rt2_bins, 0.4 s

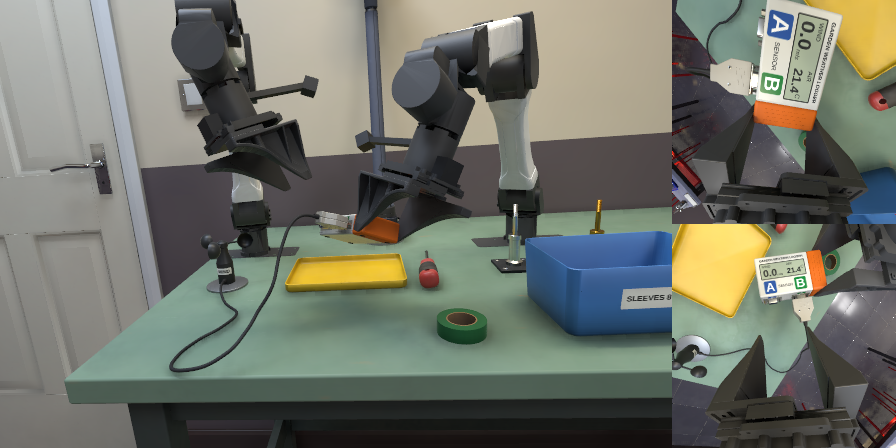R 377 -131 205, 8 37 -92, 68 66 33, 57. L 399 -15 128, 15 -40 -90, -52 74 -42, 66. Camera 945 -21 264, -97 -9 -22, -8 99 -7

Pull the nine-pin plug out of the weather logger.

0 125 160 147 146 139 93 78 122 135 149 128 101 86 49
